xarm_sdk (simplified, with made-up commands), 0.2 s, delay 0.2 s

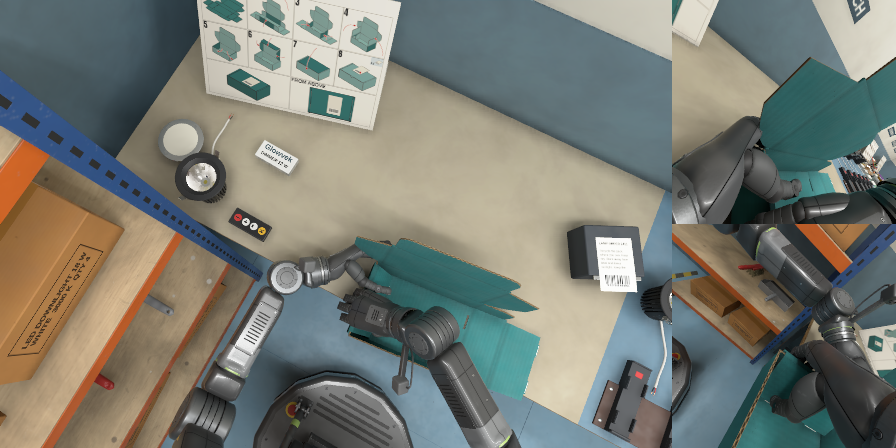R 408 150 794, -1 0 -100, -14 99 0, 41, tips 15 22 124, 21 77 125, 4 78 125, -12 78 121, -28 77 109. L 519 145 843, 4 -99 -13, -99 -6 14, 57, tips 15 -11 124, 21 -83 126, 4 -83 125, -12 -84 122, -28 -86 109. Base. Camera 367 205 1762, 20 10 -97, 48 -88 1
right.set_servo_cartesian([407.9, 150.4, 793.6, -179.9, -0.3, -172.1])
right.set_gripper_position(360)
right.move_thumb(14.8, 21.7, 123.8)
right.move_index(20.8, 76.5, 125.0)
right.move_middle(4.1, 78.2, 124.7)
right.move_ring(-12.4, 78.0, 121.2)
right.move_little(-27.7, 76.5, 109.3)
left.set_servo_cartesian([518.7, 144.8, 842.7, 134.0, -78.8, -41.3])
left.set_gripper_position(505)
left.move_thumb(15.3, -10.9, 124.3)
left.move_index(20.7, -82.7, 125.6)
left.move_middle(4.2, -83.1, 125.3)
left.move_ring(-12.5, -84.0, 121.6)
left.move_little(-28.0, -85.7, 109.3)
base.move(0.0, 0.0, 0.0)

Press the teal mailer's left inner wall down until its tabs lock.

right.set_servo_cartesian([408.0, 153.6, 790.8, -179.9, -0.3, -172.1])
right.set_gripper_position(233)
right.move_thumb(15.0, 32.1, 121.7)
right.move_index(20.8, 69.2, 123.8)
right.move_middle(4.1, 75.3, 124.5)
right.move_ring(-12.4, 76.4, 121.2)
right.move_little(-27.7, 75.2, 109.3)
left.set_servo_cartesian([518.6, 145.2, 842.4, 133.9, -78.8, -41.2])
left.set_gripper_position(507)
left.move_thumb(15.4, -10.6, 124.3)
left.move_index(20.7, -82.1, 125.6)
left.move_middle(4.2, -83.3, 125.3)
left.move_ring(-12.4, -84.2, 121.6)
left.move_little(-27.9, -85.6, 109.3)
base.move(0.0, 0.1, 0.0)
